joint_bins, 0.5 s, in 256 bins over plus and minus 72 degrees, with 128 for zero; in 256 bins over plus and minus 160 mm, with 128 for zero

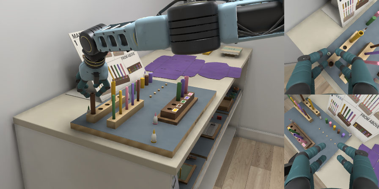R joints 55 70 -47 111 88 -70 80, 518 -253 248, 38 39 -84, 71 -71 0, 27, tips 19 -22 131, 19 22 131, -19 22 131, -19 -22 131. L joints 80 40 -93 62 -76 48 -120, 668 214 131, 38 -39 -84, -71 -71 0, 16, tips 19 15 131, 19 -17 131, -19 -17 131, -19 17 131. Torso joints 734. Base. Camera 151 905 456, 41 -84 -37, -89 -45 3

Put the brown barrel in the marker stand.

128 128 128 128 128 128 128 62 128 128 128 128 128 128 128 128 128 128 128 128 128 128 128 128 128 128 128 0 128 120 128 128 135 128 128 130 128 128 127 127 128 128 128 128
